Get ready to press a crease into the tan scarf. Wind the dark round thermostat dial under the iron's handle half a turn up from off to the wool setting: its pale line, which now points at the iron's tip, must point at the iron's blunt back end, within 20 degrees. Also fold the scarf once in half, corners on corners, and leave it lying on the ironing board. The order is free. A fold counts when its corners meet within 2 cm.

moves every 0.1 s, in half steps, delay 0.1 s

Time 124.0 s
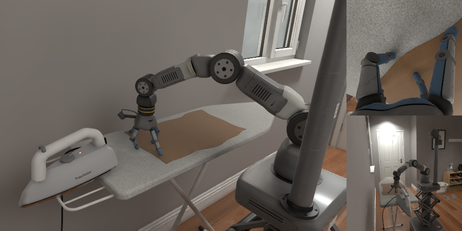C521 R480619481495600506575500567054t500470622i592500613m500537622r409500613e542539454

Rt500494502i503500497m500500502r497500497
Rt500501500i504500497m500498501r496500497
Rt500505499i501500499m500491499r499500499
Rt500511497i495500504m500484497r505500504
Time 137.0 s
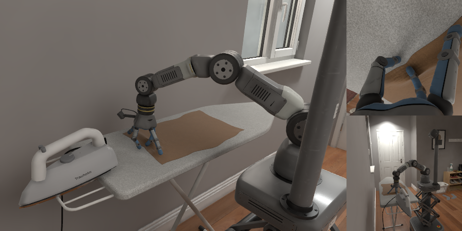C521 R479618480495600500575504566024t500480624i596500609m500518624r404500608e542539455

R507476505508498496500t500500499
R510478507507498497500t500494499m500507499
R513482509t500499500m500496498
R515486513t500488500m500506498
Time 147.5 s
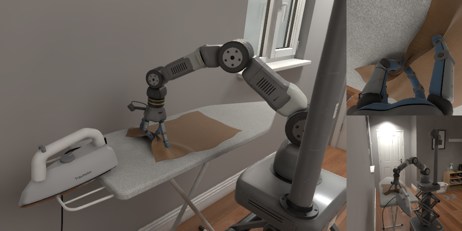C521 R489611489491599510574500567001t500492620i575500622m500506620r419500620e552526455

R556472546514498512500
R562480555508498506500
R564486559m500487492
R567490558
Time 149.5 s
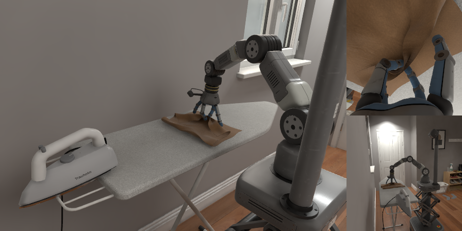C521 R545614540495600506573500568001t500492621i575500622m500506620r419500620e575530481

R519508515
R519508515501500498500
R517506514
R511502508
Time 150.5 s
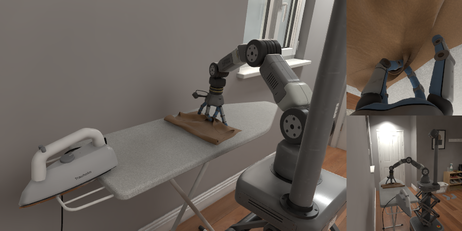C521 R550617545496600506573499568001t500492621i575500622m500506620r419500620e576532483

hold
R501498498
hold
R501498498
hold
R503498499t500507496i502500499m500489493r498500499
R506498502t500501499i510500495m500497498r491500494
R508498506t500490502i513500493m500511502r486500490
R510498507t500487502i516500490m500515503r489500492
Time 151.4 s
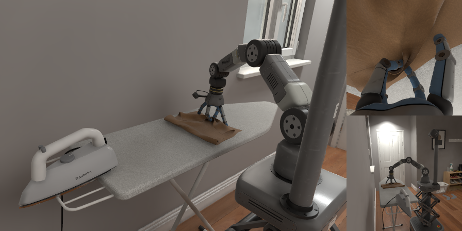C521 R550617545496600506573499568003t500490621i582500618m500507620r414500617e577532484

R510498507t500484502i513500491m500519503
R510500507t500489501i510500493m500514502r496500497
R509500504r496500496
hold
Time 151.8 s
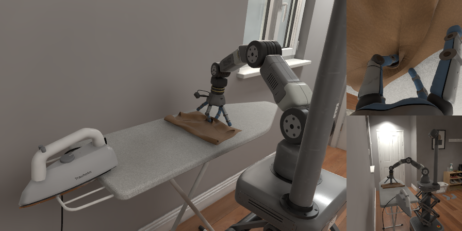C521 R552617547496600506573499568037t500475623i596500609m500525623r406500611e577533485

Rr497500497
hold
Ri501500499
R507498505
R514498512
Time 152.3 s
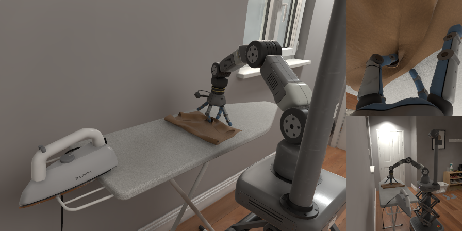C521 R553617547496600506573499568039t500474623i595500610m500526623r407500611e578533485

R522500518
R527500521
R528498522
R530498523
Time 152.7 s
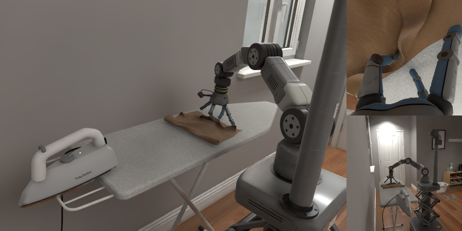C521 R557617551495600506573499568039t500474623i595500610m500526623r407500611e579535487

R529498525
R529498525
R529498525
R528498522
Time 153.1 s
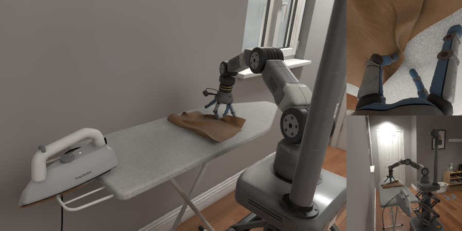C521 R564617558495600506573499568039t500473623i595500610m500526623r407500611e583540491

R527492521
R522480518
R516464511
R508450506
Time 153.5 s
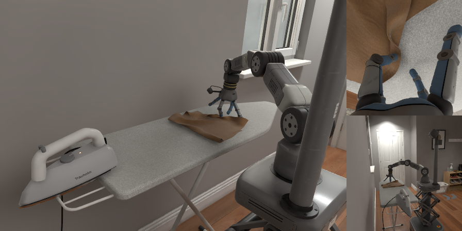C521 R568614562495600506573499568039t500474623i595500610m500526623r407500611e585543493

R504444501
R503444499
R503458499
R501482498
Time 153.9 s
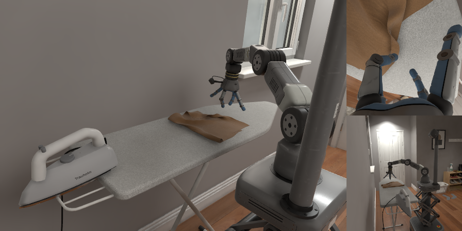C521 R569602562495600506573499568039t500474623i595500610m500526623r407500611e585541492

R501496498
hold
hold
R486498493504490498500t500502499i501500499m500496499r497500498
R470500487508480496500t500506498i499500500m500490497r499500499
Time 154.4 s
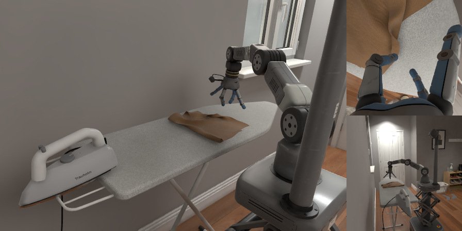C521 R569602562496600506573499569039t500474623i595500610m500526623r407500611e585540491

R461500483512472494500t500502500i501500499m500497499r497500498
R458500480514468490500t500505499i500500499m500493498r500500499
R455500481516468491500t500502501i503500497m500500501r499500499
R455500481515468493500t500503501m500498502r499500499
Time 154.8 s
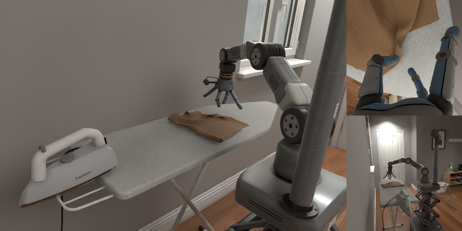C521 R561603559499599514558490581030t500477622i593500612m500520622r404500609e581534487

R457500482515468493500t500502501m500499502
R457500482516466491500t500504501m500497501
R458500480516466491500t500505500m500496500
R458502480515468493500t500504499m500494498r499500499
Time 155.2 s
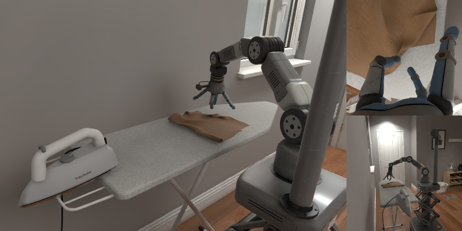C521 R550603555500596526532475591023t500482623i592500612m500518623r405500610e576528480

R457502482515468493500t500504500m500496500r498500498
R457500482513468492500t500504499m500494498r499500499
R459500481513468492500t500503501m500497501r498500498
R461502483515470493500t500503499m500496499
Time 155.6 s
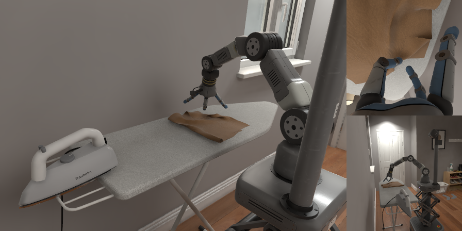C521 R539604551498593536507464593012t500487623i592500612m500512622r406500610e572525475

R467508484511476495500t500506497i502500498m500491496r501500500
R475514487508482496500t500502499i504500496m500497499r498500498
R483524493t500506498i502500498m500492496r499500499
R491532496t500498501i505500496m500502501r496500496
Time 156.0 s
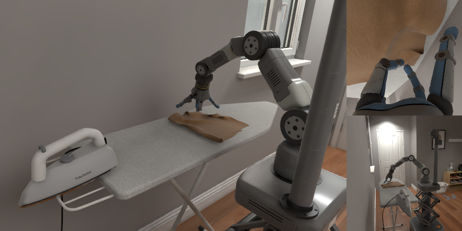C521 R533606549495590543490457590002t500491621i592500613m500507620r408500612e570525473

R495536497t500504498i503500498m500494497r498500498
R497536498t500499501i504500496m500502501r496500497
R500524507t500505498i501500499m500494497r498500498
R505514518t500508495i497500503m500489493r501500501
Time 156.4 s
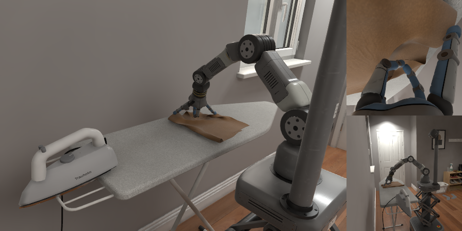C521 R531615548495590543490457590000t500492621i594500610m500505620r408500612e567529476

R509506526t500497502i502500498m500505503r496500497
R509502528t500501500i501500500m500499500r497500497
R510498531t500505497i498500502m500493496r499500499
R512498535t500498501i502500498m500504502r497500497
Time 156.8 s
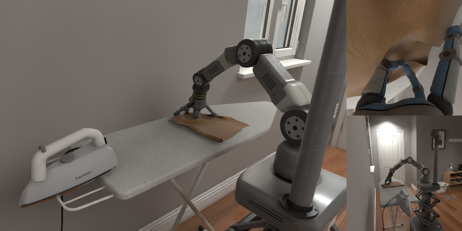C521 R532617554495590543490457590000t500493622i595500610m500505621r407500612e568533480

R511498537t500497502r497500497
R511498537m500506503r494500495
R511498537
R510498538i502500498r497500497
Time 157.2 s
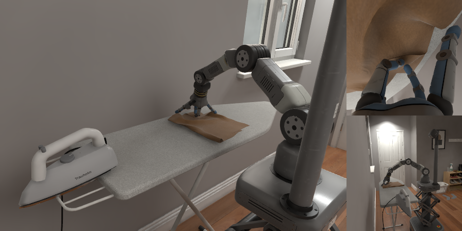C521 R534617563495590543490457590005t500491623i594500611m500509622r407500611e568539484

R510498538r498500498
R511498537
R511496537i502500498
R510496538r497500497
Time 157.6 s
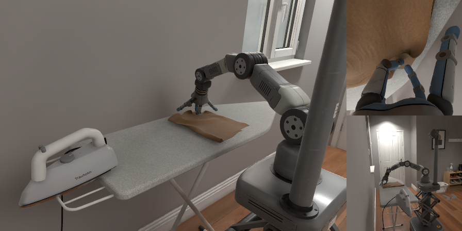C521 R535617570495590543490457590006t500490623i593500611m500510623r406500611e569545488

R509494536
R510488531i502500498
R509468518r498500498
R507450507i504500496
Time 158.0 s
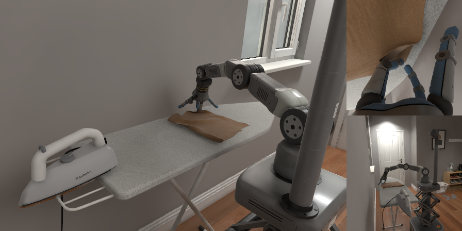C521 R537615578495590543490457590006t500490623i592500612m500510623r406500610e569555492

R507442500
R507448497
R504468498r498500498
hold
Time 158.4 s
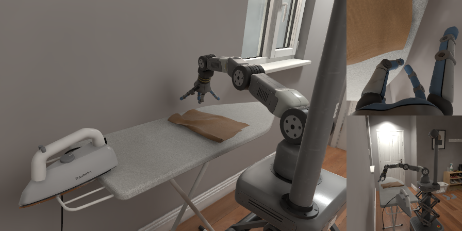C521 R538604579495590543490457589006t500490623i592500612m500510623r406500611e570555493

hold
Rr498500498
R503498495
R513496482498496499500
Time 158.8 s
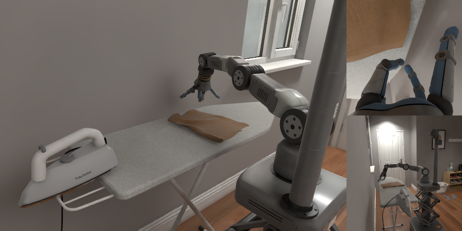C521 R538604579495590543490457590006t500490623i592500612m500510623r407500612e570554492

R523496467496492499500r498500498
R533496450494488498500
R545498432491486496500r498500498
R553500420488484496500r498500498
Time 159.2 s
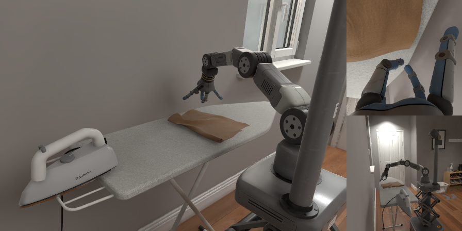C521 R544603571493592540483460590006t500490623i592500612m500510623r409500613e575535485

R554502416488482496500
R555502414486482495500
R556500412486482495500
R554502418488482496500r496500497
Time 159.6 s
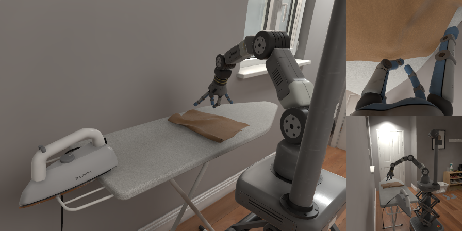C521 R554604555491594532471467590006t500490623i592500612m500510623r410500614e581524477

R549506427488484496500
R541512438490490498500
R531516451494494498500r497500497
R525524461497496498500r497500497
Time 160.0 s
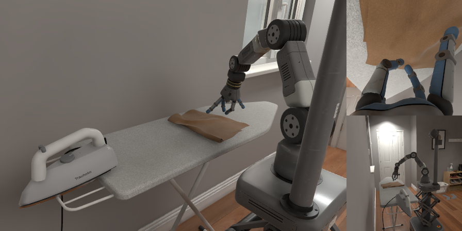C521 R565606537490597523460475588006t500490623i592500612m500510623r407500611e588515467

R521530466r497500497
R519530472r498500498
R517526475
R511516484
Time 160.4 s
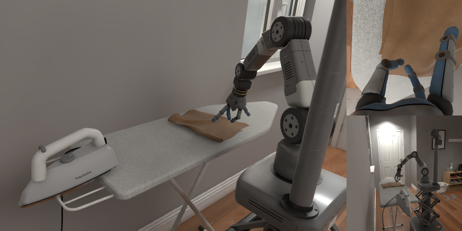C521 R569612531490597522459476588006t500490623i592500612m500510623r407500612e589514466

Rr498500498
R504500498r498500498
Rr498500498
hold
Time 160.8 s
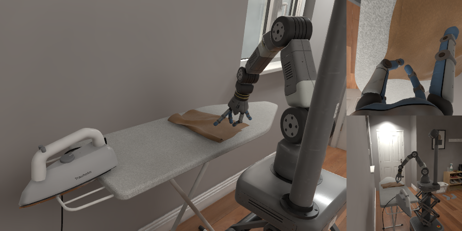C521 R571614529490597522459476588006t500490623i592500612m500510623r409500613e589514466

R500500500
R500506500499500502500r496500497
R501508498
R503510499
R503510499r497500497
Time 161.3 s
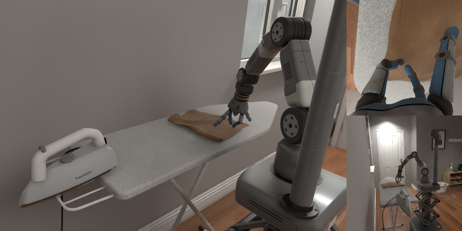C521 R570616529490597521459476588006t500490623i592500612m500510623r408500612e589515468

R500508500r497500497
R501508498r497500497
R501510498r498500498
R500496500
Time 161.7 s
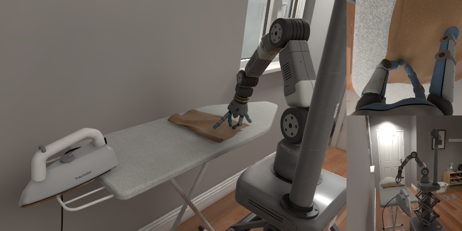C521 R571618529490597522459476588004t500492622i592500612m500510623r407500612e588515469

R501494503
Rt500498501r498500498
Rr496500496
hold
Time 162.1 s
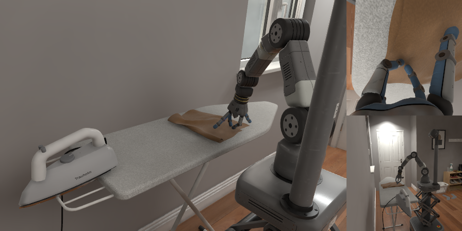C521 R570617529490597522459476588005t500491623i592500612m500510623r409500613e589515468

hold
R495500489
R487500481500498500500
R484498477t500498501
R484498477
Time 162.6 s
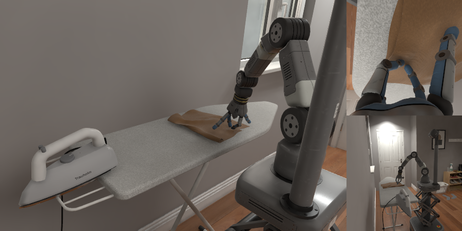C521 R569617526490597521458476588005t500492623i592500612m500510623r408500612e588514467

R483498479
R483500476t500498501
R483498476
R483498479t500497501
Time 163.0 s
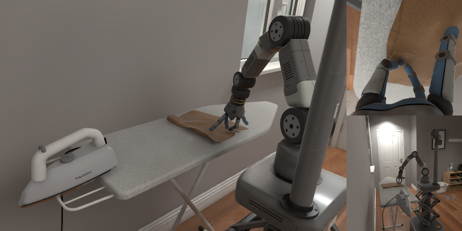C521 R565617521490597522458476588005t500491623i592500612m500510623r408500612e586513464

R483500479
R484500477
R483498479
R487498481t500497502
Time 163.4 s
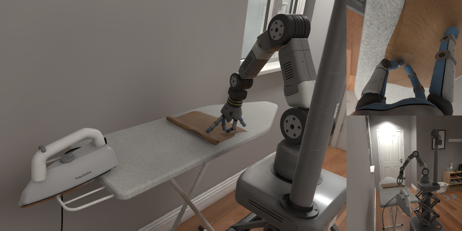C521 R561617517490597522458476588006t500490623i592500612m500510623r408500612e585512461

R494500488
R498500496
hold
hold
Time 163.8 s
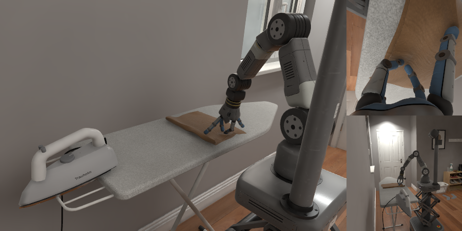C521 R559617515490597522458476588006t500490623i592500612m500510623r408500612e584512461

R501488498
R500476500
R494466508502502501500t500499500
R492462519502504501500t500502499
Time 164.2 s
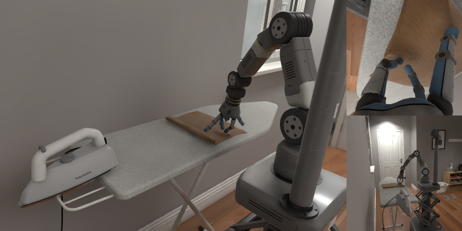C521 R559614515490597521459476588008t500488624i592500612m500510623r408500612e585511459

R489464541505510503500
R487470561508516503500
R487480564508518503500
R490488554508516503500
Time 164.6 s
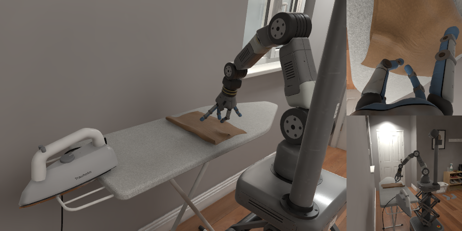C521 R555607527490596527469471591006t500490623i592500612m500510623r408500612e584512462

R495492528506508502500
R500496507
hold
hold
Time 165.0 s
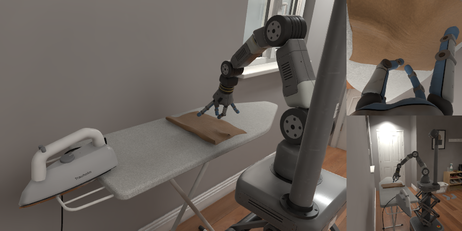C521 R554606531491595530472469591006t500490623i592500612m500510623r408500612e583513463

hold
R493496524503498502500
R483492552508494503500
R476490573509492504500
R471490584511490505500
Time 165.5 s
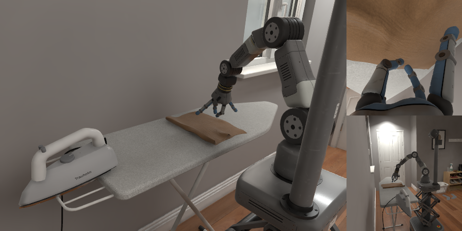C521 R552606537489594532471466589006t500490623i592500612m500510623r408500612e582515466

R471494584512490504500
R474498577512492504500
R480506564509494504500
R485514550506496502500
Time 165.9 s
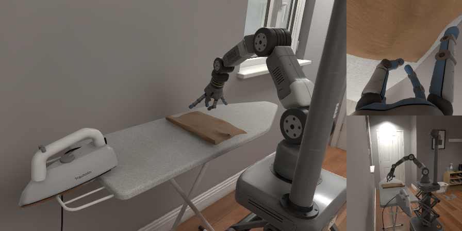C521 R545605557484591539465458584006t500490623i592500612m500510623r408500612e578526479

R487524540
R489530534502498501500
R491528528
R492522521
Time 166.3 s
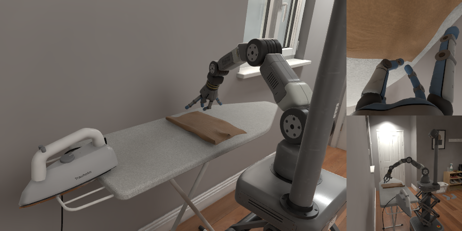C521 R542611566482590540464456583006t500490623i592500612m500510623r408500612e576535485

R496512512
hold
hold
hold
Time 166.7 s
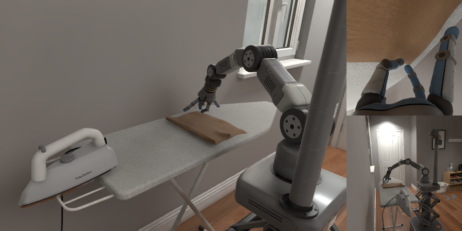C521 R541614568482590540464456582006t500490623i592500612m500510623r408500612e575537487

hold
R501502498
R501508498
R501510498
